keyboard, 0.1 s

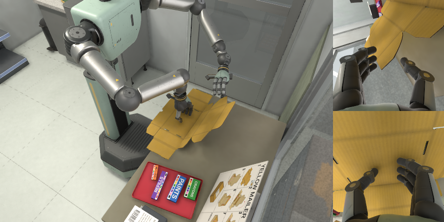R 68 1068 857, 12 99 -1, 54 -6 84, 44, tips 0 -34 146, 23 28 146, 0 27 146, -23 27 146. L 264 968 909, -18 28 -94, 37 91 20, 56, tips 0 38 145, 23 -36 147, 0 -35 147, -23 -36 146. Base. Camera 1934, -2 77 64, 100 3 0

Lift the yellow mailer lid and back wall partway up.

R> a7 r2 s11 j1 x1 thumb 0 2 -1 L> a1 f10 w6 i2 e1 l1 x1
